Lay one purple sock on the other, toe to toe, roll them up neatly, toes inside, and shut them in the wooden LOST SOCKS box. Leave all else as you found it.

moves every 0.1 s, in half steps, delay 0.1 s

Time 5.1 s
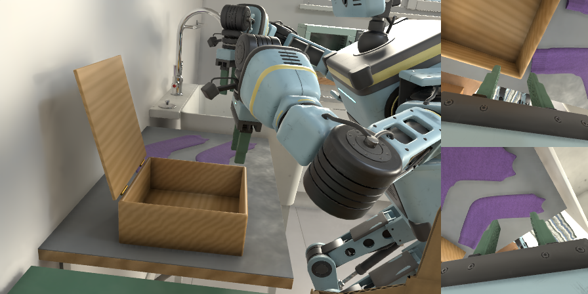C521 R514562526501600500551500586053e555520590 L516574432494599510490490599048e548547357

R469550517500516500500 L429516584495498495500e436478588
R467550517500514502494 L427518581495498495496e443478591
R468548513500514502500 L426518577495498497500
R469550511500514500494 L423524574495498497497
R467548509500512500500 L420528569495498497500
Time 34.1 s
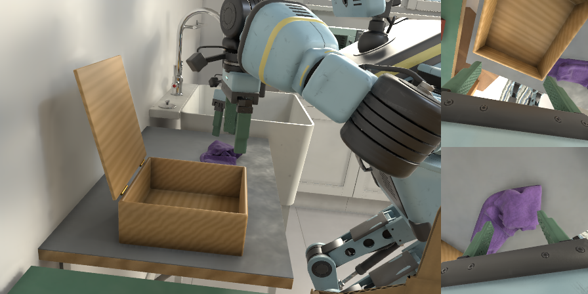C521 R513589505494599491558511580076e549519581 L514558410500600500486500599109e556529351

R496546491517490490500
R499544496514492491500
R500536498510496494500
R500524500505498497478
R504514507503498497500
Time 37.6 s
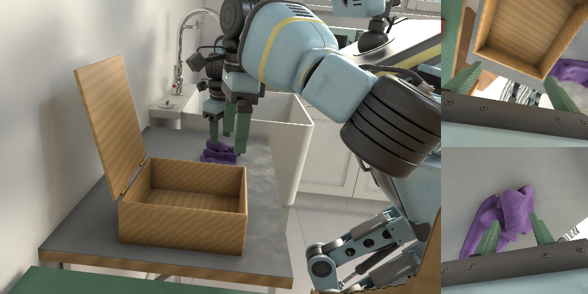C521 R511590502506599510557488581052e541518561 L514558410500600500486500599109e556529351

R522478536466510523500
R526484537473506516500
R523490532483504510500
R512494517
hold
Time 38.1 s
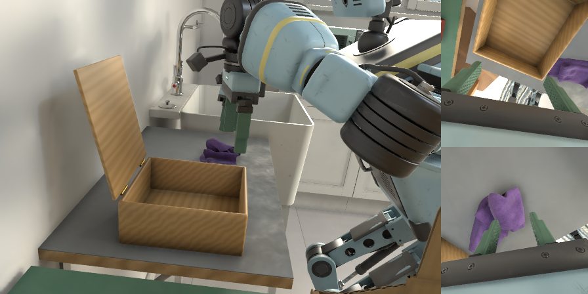C521 R517586511489598486562517576052e553518587 L514558410500600500486500599109e556529351

R500502500500500500500
hold
hold
R500522498498500501497e500504502
R499544496495502503494
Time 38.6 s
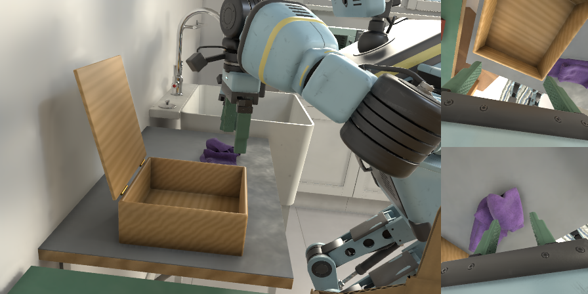C521 R517586511489598486562518576052e554518588 L514558410500600500486500599109e556529351

R497560493495502505500
R496564493492502506500
R497552493492502506500
R497534495
R499516496e497520503
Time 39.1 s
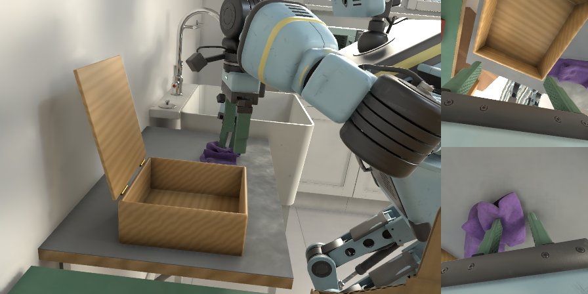C521 R517601509484597481563525574046e552526589 L514558410500600500486500599109e556529351

R499504498500500502497e500534508 Le500500500
Re503546515
R500502500e502546511 Le502494499
R500502500500500500463e502542509
R498504500e501530504
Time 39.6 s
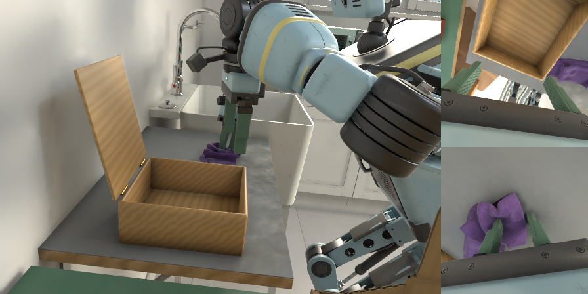C521 R516602508483597480562526574036e552535591 L514558410500600500486500599109e556529351

R497506497
R493504494
R495508495
R497508497
R496506499502500499500
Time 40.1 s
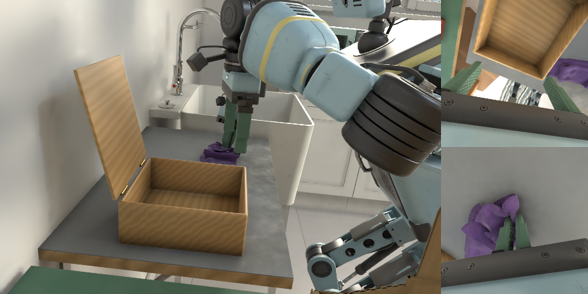C521 R516602507483596480562526574006e551539591 L514558410500600500486500599109e556529351

R497496497510494492500
R495484495518486486500
R493474486525478481500
R492468480532474479500
R492470473534474479500
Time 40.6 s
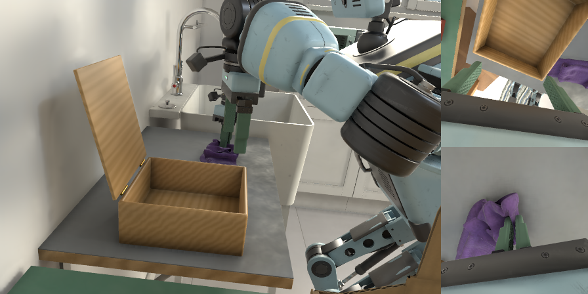C521 R514598506496600493554508584006e546535583 L514558410500600500486500599109e556529351

R491476469535474482500
R489484467535474484500e468468392
R490492465536474486500e476472383
R488498464538474488500
R489506467538474488500
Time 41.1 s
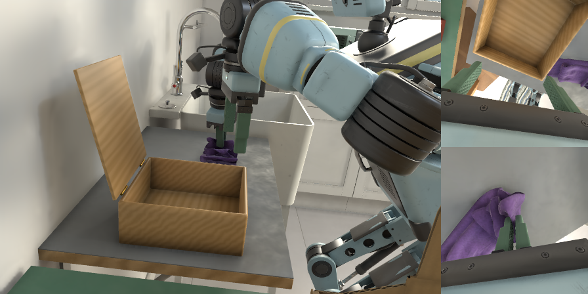C521 R512593497509596528531471591006e537527555 L514558410500600499486501599109e556528351

R490510471537474490500e496520396
R492518473539474493500e503530402
R494524480536476496500e506530413
R497524487530480497500e509522428
R499518494517488498500
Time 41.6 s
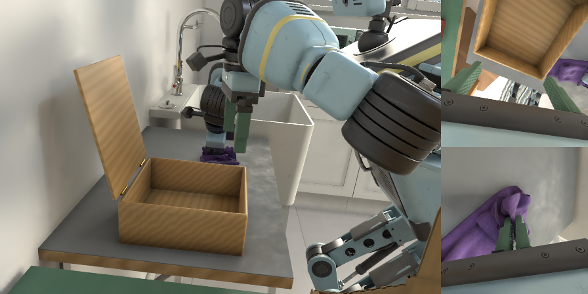C521 R510598490506580560507440579006e536532527 L514558410500600500486500599109e556528351

hold
hold
hold
R499500498500500500510
R499496494498500500522e500506502
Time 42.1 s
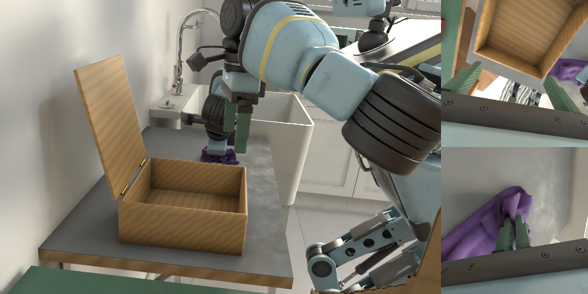C521 R509598489504576565504435576006e537534522 L514558410500600500486500599109e556529351

R501490488492500500500e498498508
R500486484485500503510e499482514
R498480481476504505500e499462522
R498472483468510505504e500454541
R498472489462512505500e496462559
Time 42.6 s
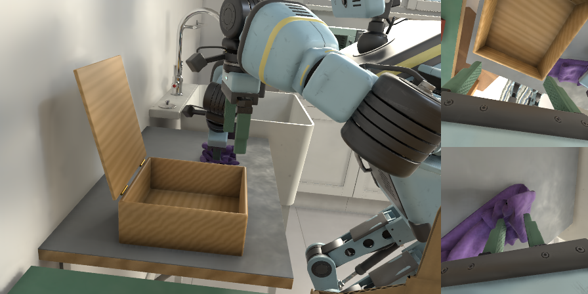C521 R509594486503584555507445583036e537530524 L514558410500600500486500599109e556529351

R499476496459512507505
R500480502459512509500
R500486508459512509504
R499486514459512507500
R497486520459512507505
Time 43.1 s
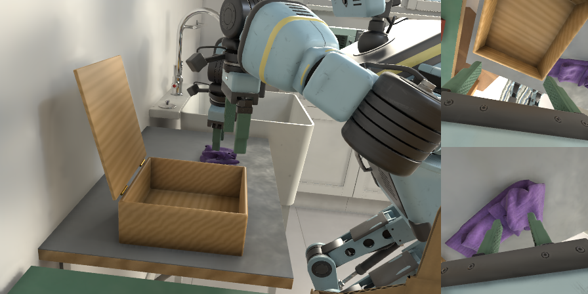C521 R509588486501598520520481596045e537524544 L514558410500600500486500599109e556529351

R499486529459512507500
R499488537461512507500
R500492541468508505500
R501494539479506503500
R499496522
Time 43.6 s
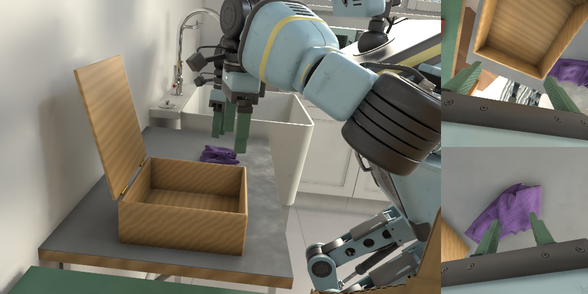C521 R509585495495599486530515594050e542527572 L514558410500600500486500599109e556529351

R499500506498500500503
hold
R500500500500500500500
Re502492500
hold
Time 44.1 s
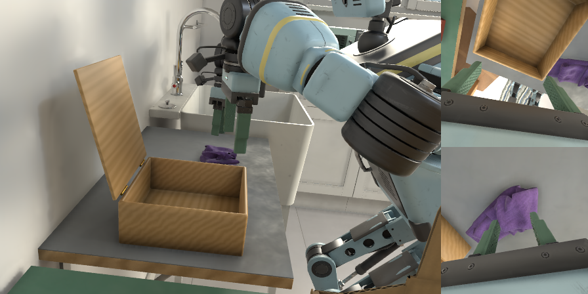C521 R509585497495598483530517594053e544528576 L514558410500600500486500599109e556529351

hold
R500500500
hold
R500502498500500500531
R503510488504494499500
R506520477509488498500
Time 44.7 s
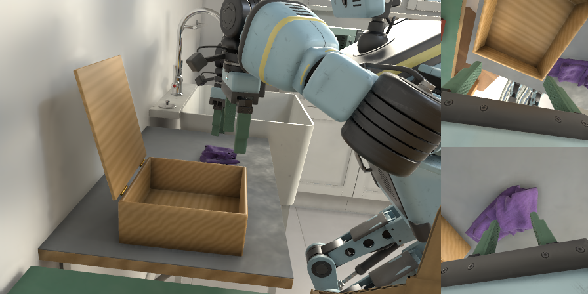C521 R509585496495599484530517594061e544527576 L514558410500600500486500599109e556529351

R508532475513482497500
R509542481515478497500
R505548489513480497500
R501546494511484498500
R502538499506490499500
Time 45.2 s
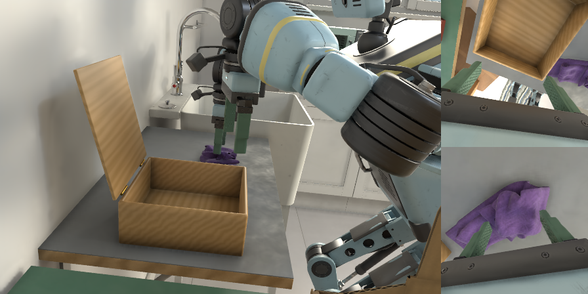C521 R510595491499600495513505599084e540530567 L514558410500600500486500599109e556529351

R502526500504496499476
R500514508506498499500
R502506517511500498490
R501502521513500499490
R501502521513500499490
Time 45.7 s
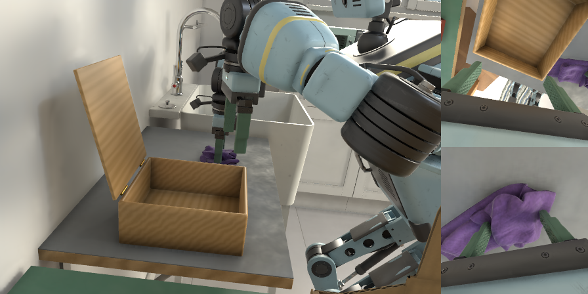C521 R511600494501600502510498599084e538533564 L514558410500600500486500599109e556529351

R503502521515500499500
R503500521517500498490
R501500521521500497490
R502502517525500498490e494486466
R502502511534500496490e490482440
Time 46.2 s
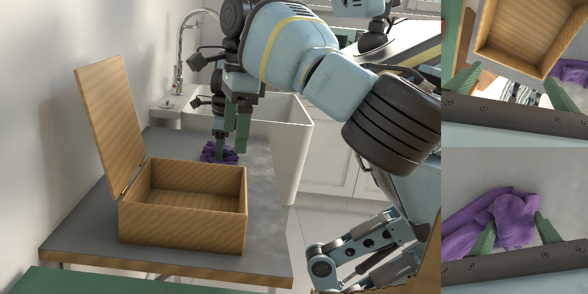C521 R511600499502598518510482598062e538530561 L514558410500600500486500599109e556529351

R500502508545500494490
R501504504550500496490
R501506502553500494490
R500504502553500494490e504504388 Le500500500
R500504500548500495490
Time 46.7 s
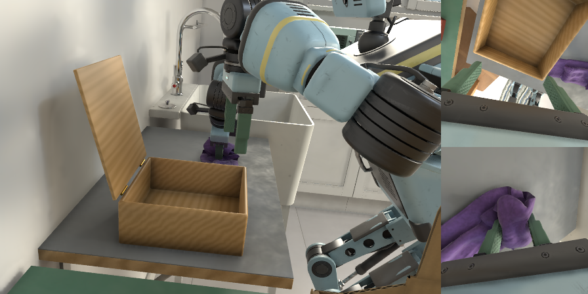C521 R512598498505584554508445583036e536528540 L514558410500600500486500599109e556529351

R499502496523500499490e508502448
R498502489492500500504
R497502485468500503500
R499502477456500504529
R498500473450500504500
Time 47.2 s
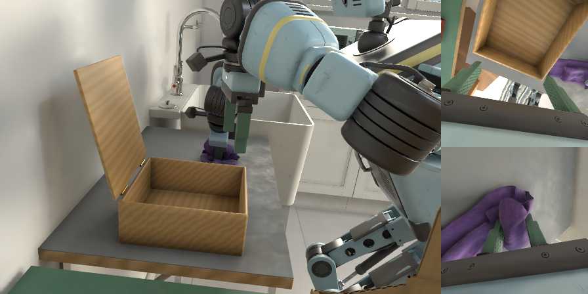C521 R511598495505584554508446584042e537526531 L514558411500600500486500599109e556529351

R497498470448500504516
R495490470450500504500
R496482472452502505497e506496569
R499468487462512505500
R500456502474524506492
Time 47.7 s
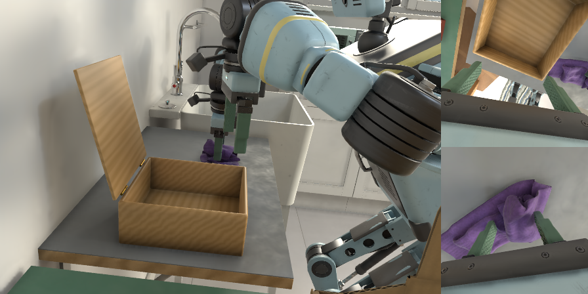C521 R510595488501599511511489599063e537525551 L514558410500600500486500599109e556529351

R498458516480530508500
R500466527480534508496
R501472539478534507500
R501476548478532505500
R501484548483524504500
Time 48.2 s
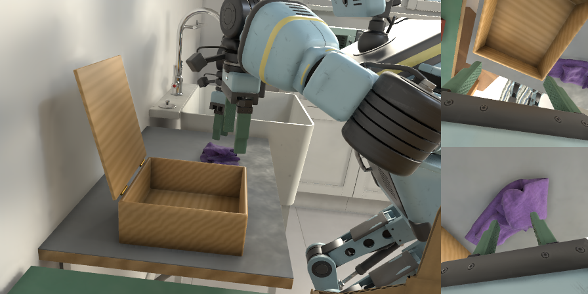C521 R510585495495599491540511591054e542521569 L514558410500600500486500599109e556528351

R500492541489516504500
R501496523496508501500
R498498508
hold
R500502500
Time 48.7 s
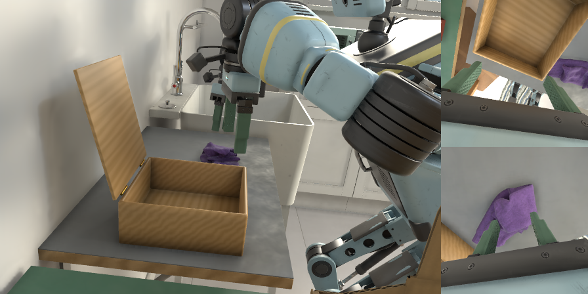C521 R510583502492598484549518585054e547522581 L514558410500600500486500599109e556528351

R502502499500498500540
R506510493500494500540
R510518486500488500540
R512526484500482500538e494504490
R511532488500480500500e494510492
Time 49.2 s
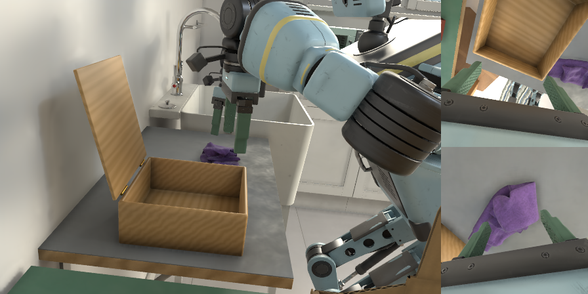C521 R512586500493598484543518588094e547523580 L514558410500600500486500599109e556528351

R508536492500482500500
R506538493500484500500
R503538497500486500500
R502536499500490500500
R500528498500494500500
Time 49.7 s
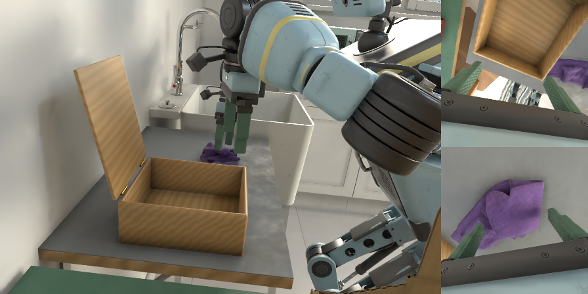C521 R514596498495598483529518594110e545528578 L514558410500600500486500599109e556528351

R500520500500496502474
R503510505496498501500
R505504512493500503461
R505500515493500503500
R504498517496500501490
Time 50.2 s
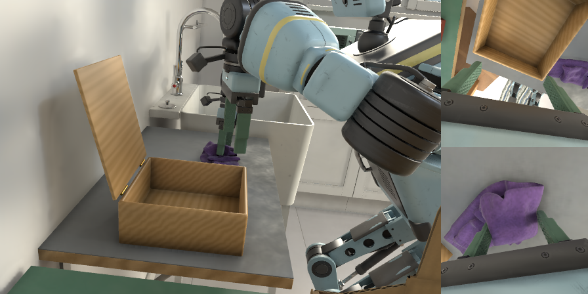C521 R514600499494598480526521594069e546531581 L514558410500600500486500599109e556528351

R503494515500500498490
R503488513505500497470
R504480511509500498500
R504474509509500498490
R503476507513500497490
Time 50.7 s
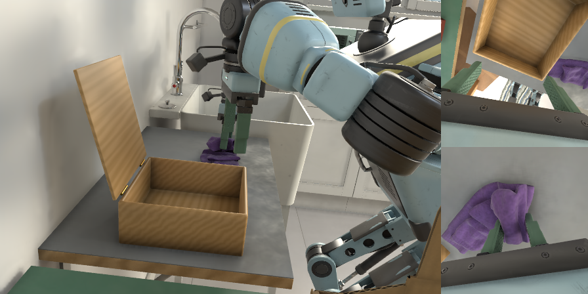C521 R515597503495598483526518595035e547530584 L514558410500600500486500599109e556528351

R499482504522500495490
R498488500531500491490e476468439
R500492498538500488490e473464424
R501496496542500489492e473474415
R499498496542500489493
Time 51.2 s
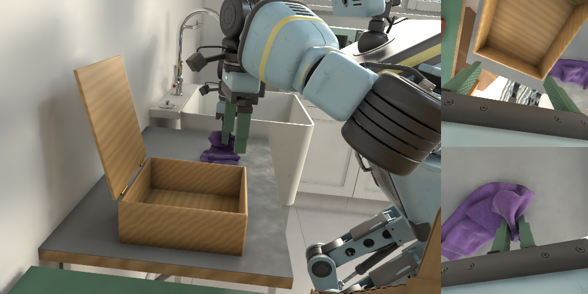C521 R515593504503600509527491596009e543522572 L514558410500600500486500599109e556528351

R499500498544500486500
R499498498544500488500
R501500496529500492500
R500500498511500498500
hold
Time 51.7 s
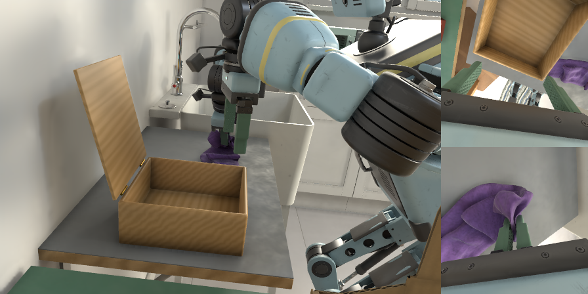C521 R515592503512591541524458587008e538521550 L514558410500600500486500599109e556528351

hold
hold
R501504504515500495500
R502510511531500491500
R504516511538500488500e496510429
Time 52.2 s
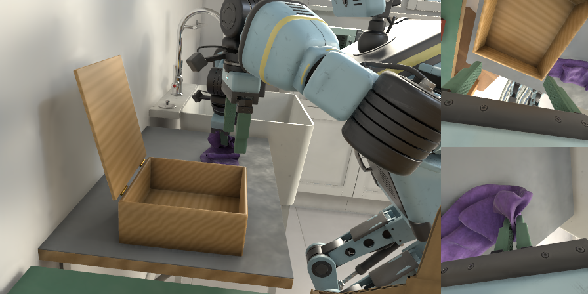C521 R515593504513587548523450584008e537521547 L514558410500600500486500599109e556528351

R505516514542500489500e501508420
R505516512542498489500e503518420
R504516507535496490500
R500514498524496493500
R498512489513496497512e501532469
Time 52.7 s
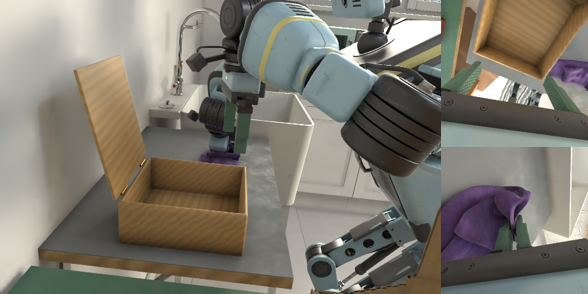C521 R516597506520564575516423562008e537526528 L514558410500600500486500599109e556529351

R499506494506498499500
R504498501502498500515
R512494501498498501500
R520492492496500501500
R527490480494500501500
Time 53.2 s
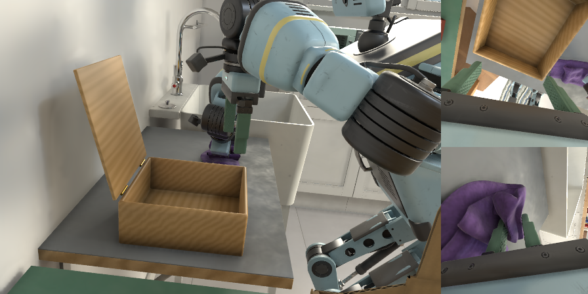C521 R518598505518561577514421559025e537529525 L514558410500600500486500599109e556528351

R535488465491500502500
R536484453485500505500
R533480448478502505506
R518472459471508510500e506458518
R504466474466514514510e506448543
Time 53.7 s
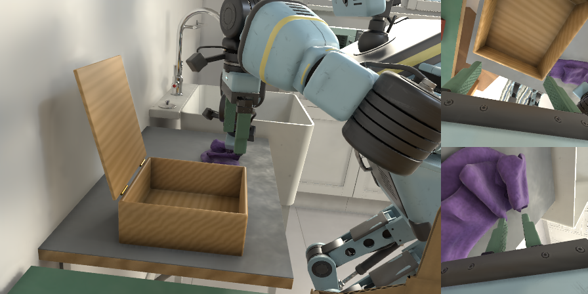C521 R526593494517572568518430570031e538525525 L514558410500600500486500599109e556528351

R495466486458516519500e504452569
R491474494454518520505e506458586
R485480503454520520500
R482482508456520520505
R478486515456518520500
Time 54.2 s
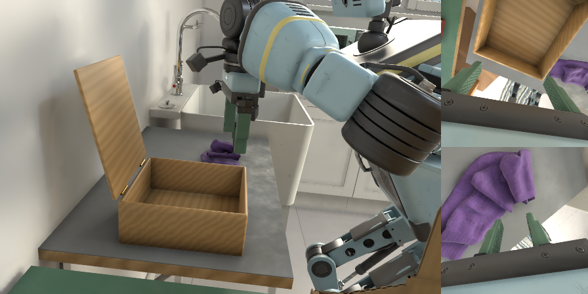C521 R524586492509594532540467585046e540513543 L514558410500600500486500599109e556529351

R472490524454518522504
R465492535456518520500
R463494543458518519500
R465498543468512513500
R473500537482508508500
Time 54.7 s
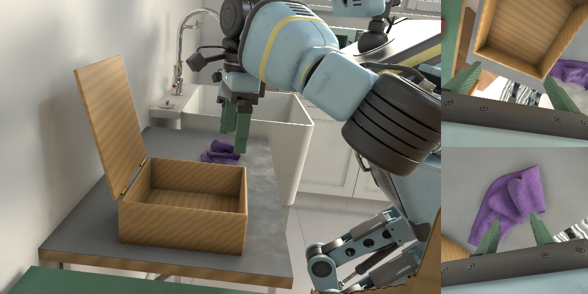C521 R516583501493599492557511581050e546514574 L514558410500600500486500599109e556529351

R485502521493504504500
R494500507498502501503
R500500502500500500500
R500500500
hold
hold
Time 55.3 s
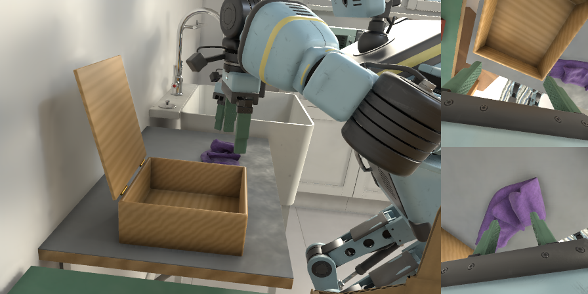C521 R513583504490598486559517579053e550517582 L514558410500600500486500599109e556529351

R507512514498498501500e510500517
R516526528493496504496
R520536536488492507500
R520544536485488511497
R516552528481484512500
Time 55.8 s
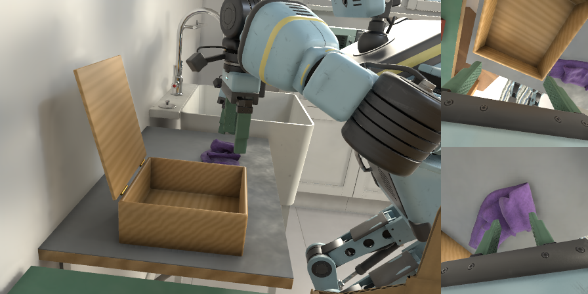C521 R516589510486597479554525580046e554520589 L514558410500600500486500599109e556529351

R510554517478484513500
R504544507483488510500
R500530498490494506460
R497518493
R496512493500498500500
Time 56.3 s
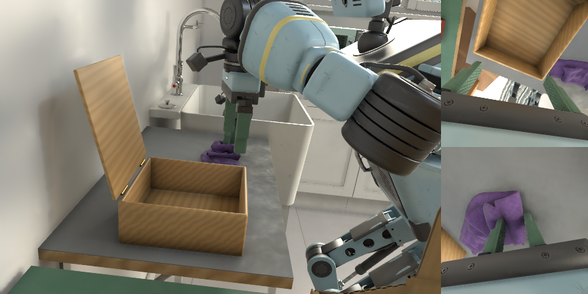C521 R518601513481591464543541581025e561531601 L514558410500600500486500599109e556529351

R495508495
R497508495e492496492
R497506495
R499500498502500499497
R500486502514498493500
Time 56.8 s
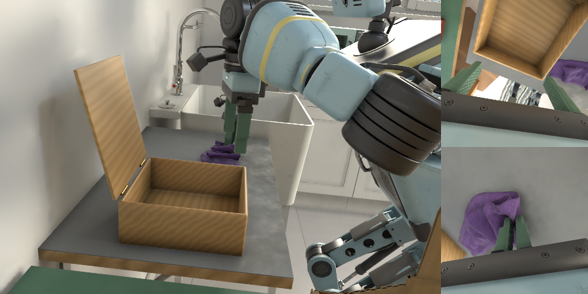C521 R517602511481591464542541581007e559531599 L514558410500600500486500599109e556529351

R500468502528494486500
R499456496537490482500
R499454487543488482500
R496458481546486480500
R494464472546486480500
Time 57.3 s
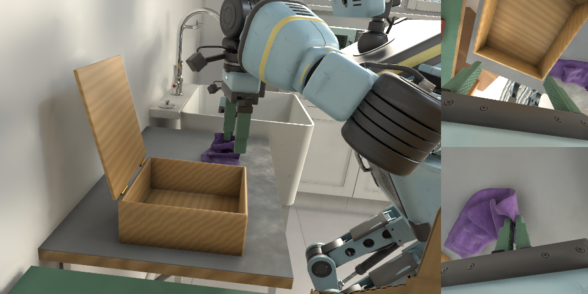C521 R517592510496600492539508592006e551521586 L514558410500600500486500599109e556529351

R494474466547486482500e457466377
R491482459546484486500e464474366
R489494452546482488500
R487508450546482488500
R489522450541482491500
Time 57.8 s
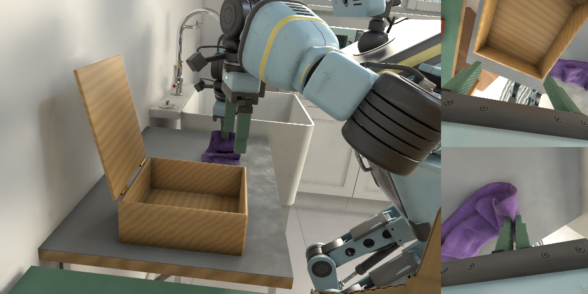C521 R514588499509593536522463590006e540514552 L514558410500600500486501599109e556528351

R490534455534482494506
R493542468526484496500
R496540481515486499510
R498522489506492499506e498528483
R498502491500498500514e497518497
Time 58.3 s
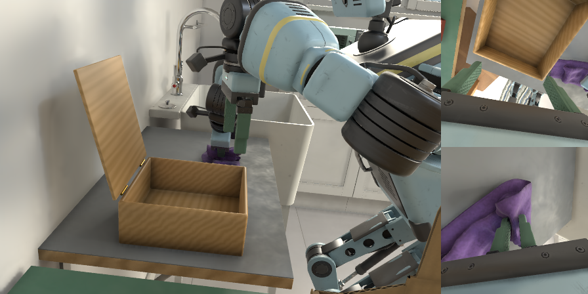C521 R513597490506581558508441581016e538524525 L514558410500600500486500599109e556528351

R498490489494500501500e499500506
R497480487487502503522e500488518
R498472483476506507500
R498464483465512508506
R496466491456516510500
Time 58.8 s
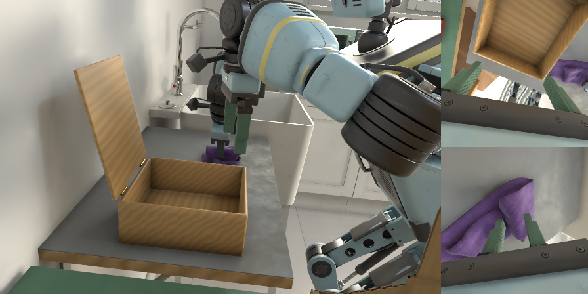C521 R512592486505588547512453587040e538524528 L514558410500600500486500599109e556529351

R495474503452516511505
R494478515452518511500
R496480526452518511505
R497484540454516512500
R496486552456516510500e535508628
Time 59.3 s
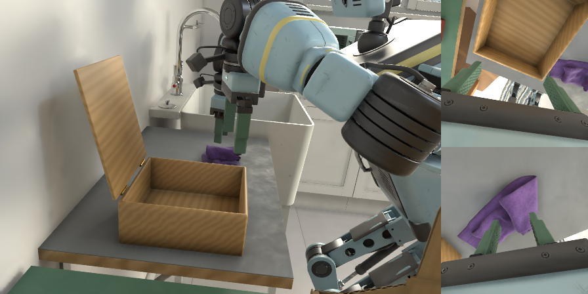C521 R511585490499600504530496595050e539520556 L514558410500600500486500599109e556529351

R496490552468512507500
R498494543483506504500
R499498522494502501500
R498500508498500500503
hold
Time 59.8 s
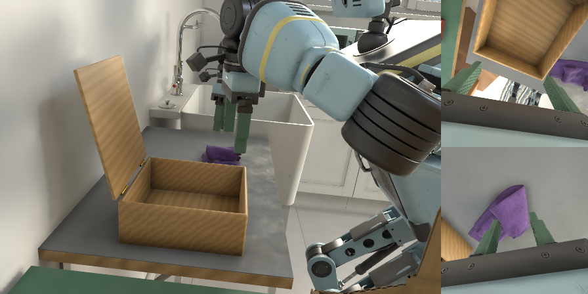C521 R510583500494598484537517591052e547522579 L514558410500600500486500599109e556529351

hold
hold
hold
R508516502496500501500
R513532505491498504497
R513544505485494505500
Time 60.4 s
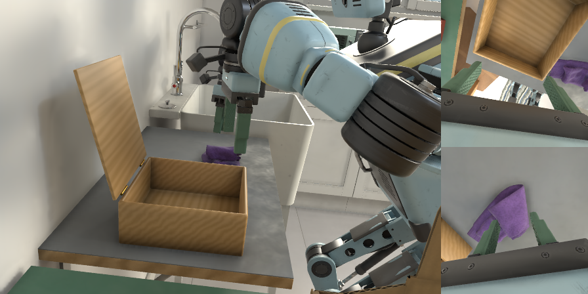C521 R511585500493598482536520591053e547523580 L514558410500600500486500599109e556529351

R512550501480492508500
R510552494477494509500
R506550491480494508500
R504538491485494505500
R499526494491496502497
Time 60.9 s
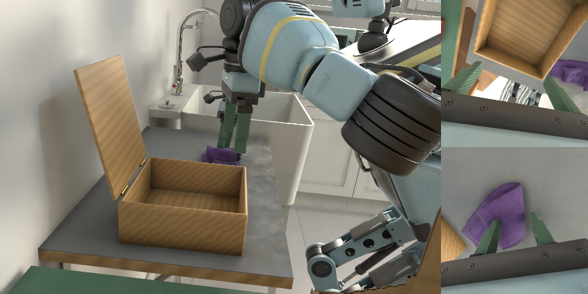C521 R514598500488593464529538588050e551534589 L514558410500600500486500599109e556529351

R499512496
Re500520500
Re501532502
R498504500500500502460
R499508498500500502460
